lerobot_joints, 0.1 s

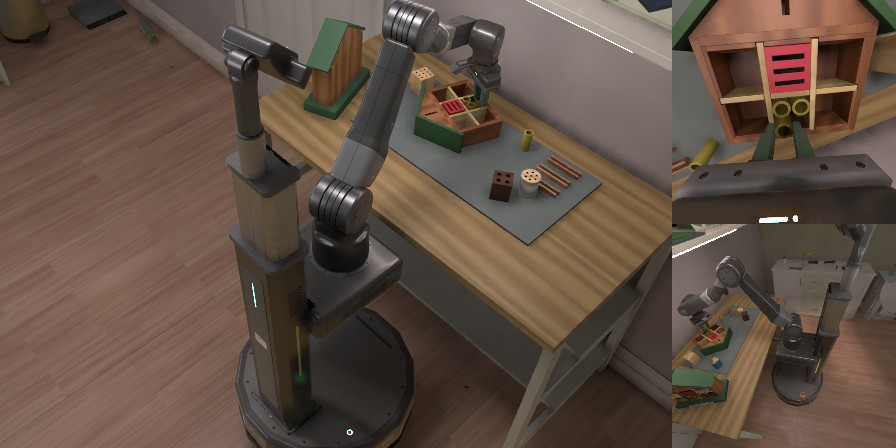R joints -13 46 66 0 61 34, 678 79 94, 13 3 -99, 35 93 7, 24. Torso joints 379. Base. Camera -717 -841 1387, 44 49 -75, 74 -67 0
{"j1.pos": -13.3, "j2.pos": 45.6, "j3.pos": 66.1, "j4.pos": -0.1, "j5.pos": 60.6, "j6.pos": 34.0, "grip.pos": 22, "t1.pos": 379.4, "forward.pos": 0.0, "left.pos": 0.0, "turn_left.pos": 0.0}

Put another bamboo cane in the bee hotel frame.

{"j1.pos": -13.2, "j2.pos": 46.1, "j3.pos": 66.5, "j4.pos": -0.1, "j5.pos": 59.8, "j6.pos": 33.9, "grip.pos": 16, "t1.pos": 379.4, "forward.pos": -0.1, "left.pos": -0.1, "turn_left.pos": 0.0}
